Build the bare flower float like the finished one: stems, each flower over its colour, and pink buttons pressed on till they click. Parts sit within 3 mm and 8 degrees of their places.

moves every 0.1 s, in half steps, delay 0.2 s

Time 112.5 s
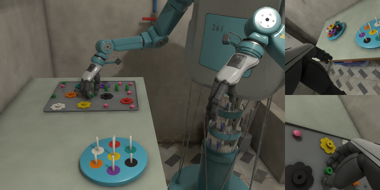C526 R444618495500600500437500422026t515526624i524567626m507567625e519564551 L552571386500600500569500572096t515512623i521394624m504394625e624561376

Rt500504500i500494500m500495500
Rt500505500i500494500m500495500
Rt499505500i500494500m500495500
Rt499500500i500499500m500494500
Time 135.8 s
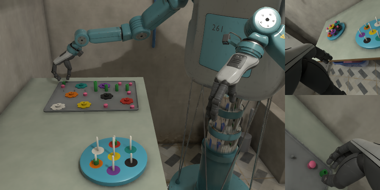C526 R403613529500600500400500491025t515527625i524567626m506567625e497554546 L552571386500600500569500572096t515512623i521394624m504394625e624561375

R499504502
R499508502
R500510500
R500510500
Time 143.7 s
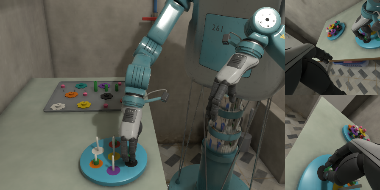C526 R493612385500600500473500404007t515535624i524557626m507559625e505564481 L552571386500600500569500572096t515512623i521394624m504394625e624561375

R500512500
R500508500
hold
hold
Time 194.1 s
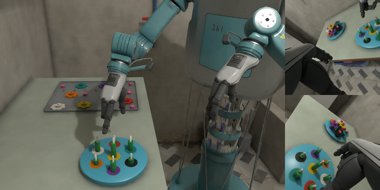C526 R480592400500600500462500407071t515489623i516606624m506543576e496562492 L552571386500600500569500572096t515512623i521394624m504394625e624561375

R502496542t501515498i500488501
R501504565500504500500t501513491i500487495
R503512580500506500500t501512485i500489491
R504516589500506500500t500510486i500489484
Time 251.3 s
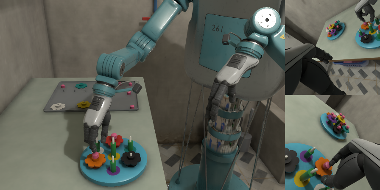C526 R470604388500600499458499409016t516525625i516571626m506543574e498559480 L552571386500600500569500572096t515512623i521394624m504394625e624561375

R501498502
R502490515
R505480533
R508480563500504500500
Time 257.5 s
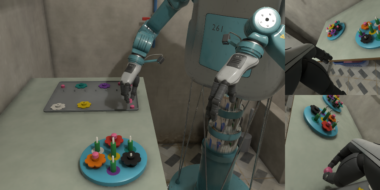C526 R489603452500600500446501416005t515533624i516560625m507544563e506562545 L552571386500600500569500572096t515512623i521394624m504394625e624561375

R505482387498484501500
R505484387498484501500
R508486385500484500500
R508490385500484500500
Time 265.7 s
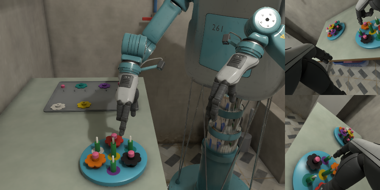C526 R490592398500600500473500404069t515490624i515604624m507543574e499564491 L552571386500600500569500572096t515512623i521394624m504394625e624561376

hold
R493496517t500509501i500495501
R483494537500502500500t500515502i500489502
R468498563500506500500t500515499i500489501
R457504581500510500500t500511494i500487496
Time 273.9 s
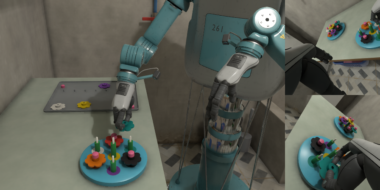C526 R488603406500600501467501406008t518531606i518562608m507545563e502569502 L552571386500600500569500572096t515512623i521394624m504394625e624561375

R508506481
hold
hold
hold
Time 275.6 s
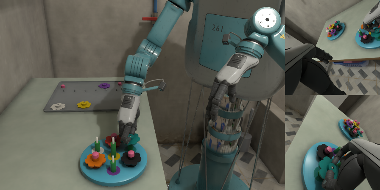C526 R491609399500600500468500405008t518531606i518562608m507545563e506569494 L552571386500600500569500572096t515512623i521394624m504394625e624561375

hold
hold
R500500500t499503499i501495497
Rt500501500i500498499
R500502500t500499500i500501500
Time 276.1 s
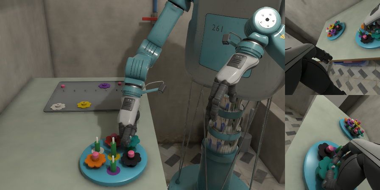C526 R491610399500600500468500405008t518531606i518562608m507545563e506570494 L552571386500600500569500572096t515512623i521394624m504394625e624561375

Rt500498500
Rt500498500i500502500
Rt500497500i500503500
Rt499494500i499507500m500500502
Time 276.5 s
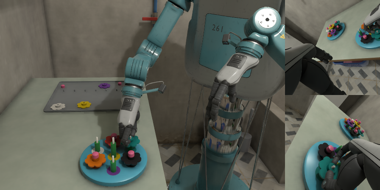C526 R491610399500600500468500405010t518529606i518564608m507545563e506570494 L552571386500600500569500572096t515512623i521394624m504394625e624561375

Ri499508500m500499505
Ri498507500m500500506
Rm500500506
R500498500m499500506
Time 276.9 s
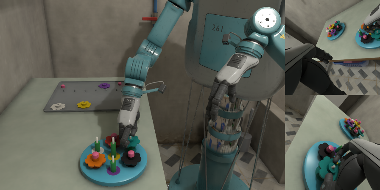C526 R491610399500600500468500405019t517524606i517571608m507544566e506570494 L552571386500600500569500572096t515512623i521394624m504394625e624561375

R499480502i500499500m499499505
R497464510t500502500
R487468544500506500500t500505499i501496499m500500499
R475482582501512498500t500501500i500499500m501500500
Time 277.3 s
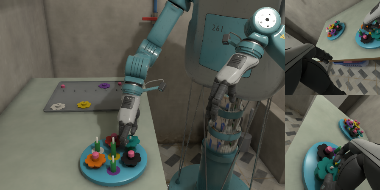C526 R491606400500600500468500405019t517523606i517572608m506543574e505569495 L552571386500600500569500572096t515512623i521394624m504394625e624561375

R470494606501522498500t500501499i500498499m500500499
R469500608500528500500t500497500i500500501m500500501
R469504608502530501500m500500501
R469504608502532501500
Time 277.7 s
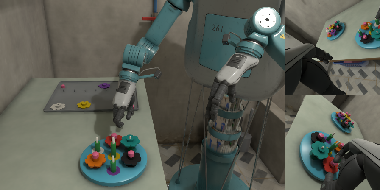C526 R485604420501600499454500411016t517525606i517570607m506544573e504571513 L552571386500600500569500572096t515512623i521394624m504394625e624561375

R469506608502532501500
R469508608500532500500
R467508607500532500500
R467508607502530501500
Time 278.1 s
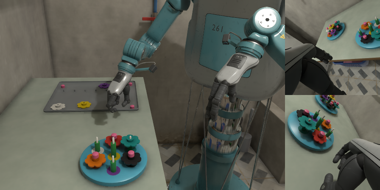C526 R479605440500600500437500422019t517523606i517570608m506544574e507570528 L552571386500600500569500572096t515512623i521394624m504394625e624561375

R470508606502530501500
R470510606500532500500
R470512606500532500500
R469512608502532501500
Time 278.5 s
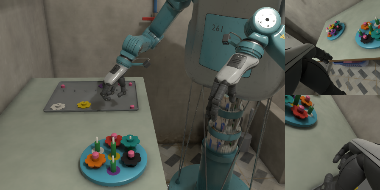C526 R472607466500600499419500441019t517523606i517570608m506544574e514563550 L552571386500600500569500572096t515512623i521394624m504394625e624561375

R469512608502532501500
R469512608502532501500
R470514606502532501500
R470514606500532500500
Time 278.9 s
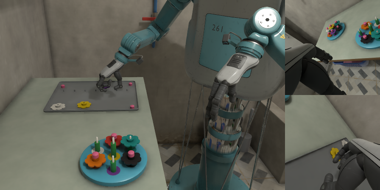C526 R465609489500600499408500462019t517523606i517570608m506544574e523556563 L552571386500600500569500572096t515512623i521394624m504394625e624561375

R469516608500532500500
R470518606502530501500e532478524
R470520598502522501500e523478522
R474520586502514501500e516480517
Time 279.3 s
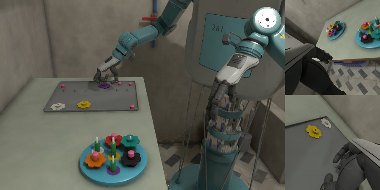C526 R459613512500600499401500484019t517523606i517570608m506544574e531552570 L552571386500600500569500572096t515512623i521394624m504394625e624561375

R483518564500508500500
R490516541500504500500
R494510519
hold
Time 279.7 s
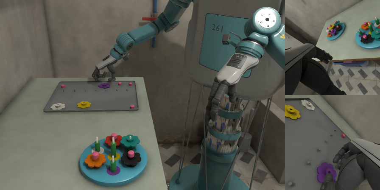C526 R454617526500600499400500491019t517523606i517570608m506544574e534548572 L552571386500600500569500572096t515512623i521394624m504394625e625561376

hold
hold
R501508498
R499518496
R499522498
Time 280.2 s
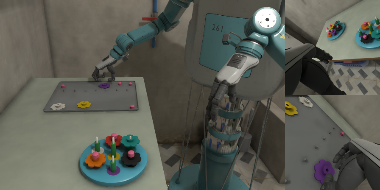C526 R454618527500600500400500491019t517523606i517570608m506544574e534548572 L552571386500600500569500572096t515512623i521394624m504394625e625561376

R501522498
R500518500
R500512500
hold
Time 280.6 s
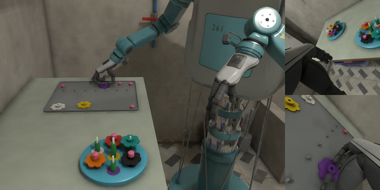C526 R454622526500600500400500491019t517523606i517570608m506544574e534551571 L552571386500600500569500572096t515512623i521394624m504394625e625561376

hold
Rt500502500i500497500
Rt500504500i500495500
Rt500504500
Rt500504500i500495500
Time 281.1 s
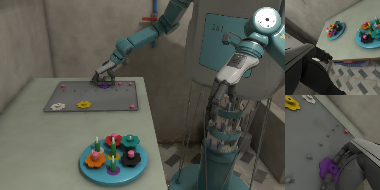C526 R454622526500600499400500491016t517525606i517568607m506544574e534551570 L552571386500600500569500572096t515512623i521394624m504394625e625561376

Ri500496500
Rt500502500i500496500
Rt501502500i500501500
Rt500499500i500500501
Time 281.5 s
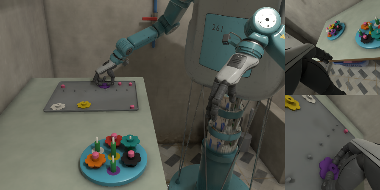C526 R454623526500600499400500491010t517529606i518563607m506544574e534551570 L552571386500600500569500572096t515512623i521394624m504394625e625561376

Rt500501499i500498499m500500498
Rt500503498i501495498m500500497
R500500500m500500497
R500490494t501505499i501495499m500500497
R503480484i501494499m500500497
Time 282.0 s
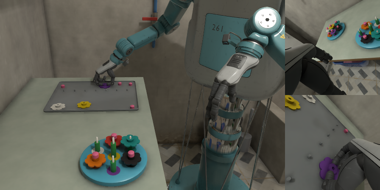C526 R454623526500600500400500491008t517530606i518562607m506544572e534551570 L552571386500600500569500572096t515512623i521394624m504394625e625561376

R507470456500496500500m500500497
R512466426500490500500t500505498m500500497
R516466407500484500500
R517468396500478500500m500500497e460514480
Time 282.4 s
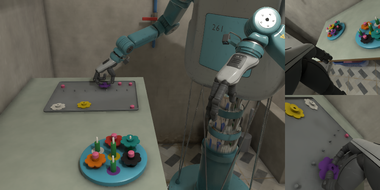C526 R456617517500600500401500488008t518530607i518562608m506544568e532552569 L552571386500600500569500572096t515512623i521394624m504394625e625561376

R518470393500474500500e451512477
R519470391500472500500m500500497
R521472391500472500500
R520472393500474500500
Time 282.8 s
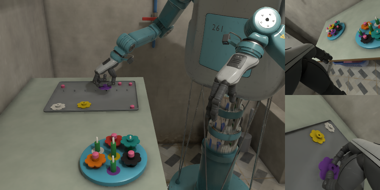C526 R459611495500600500405500470007t517530607i518562608m506544565e523556564 L552571386500600500569500572096t515512623i521394624m504394625e624561376

R518474393498474499500m500501499
R519476391498472499500
R519478391501472498500
R521478391501474498500
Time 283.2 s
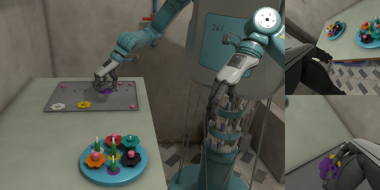C526 R464605472500600500412500452008t517530607i518562608m506544563e512561552 L552571386500600500569500572096t515512623i521394624m504394625e624561376

R521478391498474499500
R519478391498474499500
R519480391498472499500
R519482391498472499500
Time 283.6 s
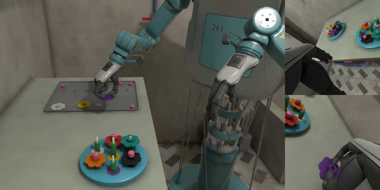C526 R467601451500600501422500438008t517530607i518562608m506545563e506565538 L552571386500600500569500572096t515512623i521394624m504394625e624561376

R521484391500474500500
R521486391500474500500
R519488389498474499500
R519490389498474499500
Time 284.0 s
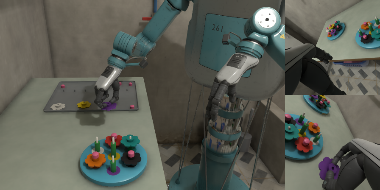C526 R472597425500600501438501422008t517530607i518562608m506545563e500568513 L552571386500600500569500572096t515512623i521394624m504394625e624561376

R519492389498472499500
R521494389498472501500
R521500391499474502500
R518508393500478500500
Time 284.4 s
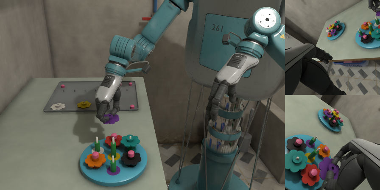C526 R476595404500600501453501412008t517530607i518562608m506545563e498565497 L552571386500600500569500572096t515512623i521394624m504394625e624561376

R516520400498484499500
R515532417498488499500
R510538447
R506534475
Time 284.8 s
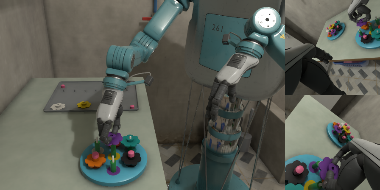C526 R480599380500600501467501406008t517530607i518562608m506545563e502557473 L552571386500600500569500572096t515512623i521394624m504394625e624561376

R500522492
hold
hold
hold
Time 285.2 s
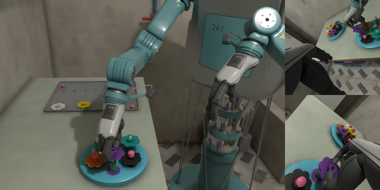C526 R481604376500600501468501405008t517530607i518562608m506545563e504555470 L552571386500600500569500572096t515512623i521394624m504394625e624561376

R499502502
R499502502500510500500
R498504499500518500500t502505497
R499506498
R500510500500504500500
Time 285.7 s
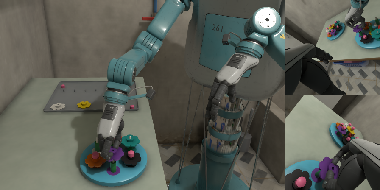C526 R480604377500600500462501408008t517531607i518562608m506545563e505556470 L552571386500600500569500572096t515512623i521394624m504394625e625561376

R499512502
R500512500
R500512500
R500510500
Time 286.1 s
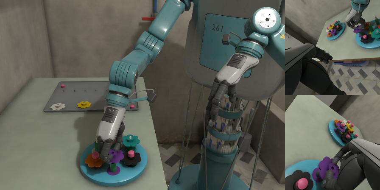C526 R480606377500600500460501408008t519530607i518562608m506545563e505556469 L552571386500600500569500572096t515512623i521394624m504394625e625561376

R500512500
R500510500
R500510500
R500510500
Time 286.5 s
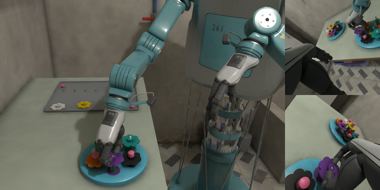C526 R480609377500600501460501408008t519530607i518562608m506545563e506557469 L552571386500600500569500572096t515512623i521394624m504394625e625561376

hold
R500502500
hold
hold
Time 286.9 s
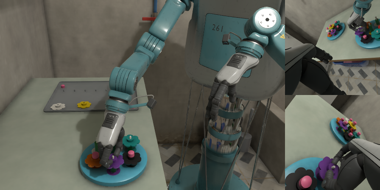C526 R480610377500600500460501408008t519531607i518562608m506545563e506557469 L552571386500600500569500572096t515512623i521394624m504394625e625561376

Rt500502499i500497499
R500502500t500500501i500499500
Rt500499500i500501500
Rt500498500i500502500
Rt500497500i500503500
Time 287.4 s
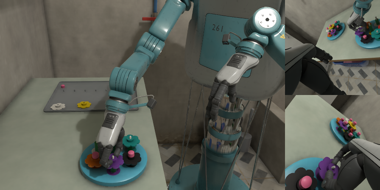C526 R480610376500600500460500408008t519530607i518562608m506545563e506557469 L552571386500600500569500572096t515512623i521394624m504394625e625561376

Rt500497500i500503500
Rt499494500i499508500m500499504
Ri498508499m500498507
Rt498496500i498507499m500499508
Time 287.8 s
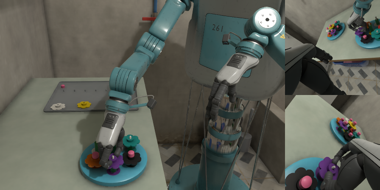C526 R480610377500600500460500408013t519527607i518565608m506545563e506557469 L552571386500600500569500572096t515512623i521394624m504394625e625561376

Rt499498499m500500506
R500490500t499500499i500501500m500501504
R500470500t500502499m500501503
R489454515500506500500t500504500i500497500m500500501
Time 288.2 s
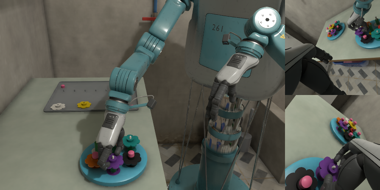C526 R480610377500600501460501408021t517522606i517573607m506543572e506557469 L552571386500600500569500572096t515512623i521394624m504394625e625561376

R471448541500516500500t500501500i500498500m500500501
R457460560500526500500i500499500
R455476566500534500500t500502500i500498500m500500499
R455488564500536500500t500499500i500499500m500500501e479512548
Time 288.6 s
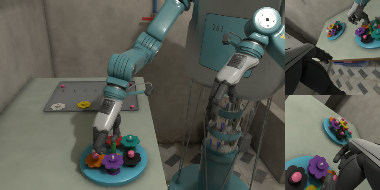C526 R476601382500600500453500412018t517524606i517571607m506544574e504558473 L552571386500600500569500572096t515512623i521394624m504394625e625561376

R456494562500538500500t500501500i500497500m500500499e478508544
R456500562500538500500t500498500i500500501m500500501
R456502562500538500500
R457502560502538501500
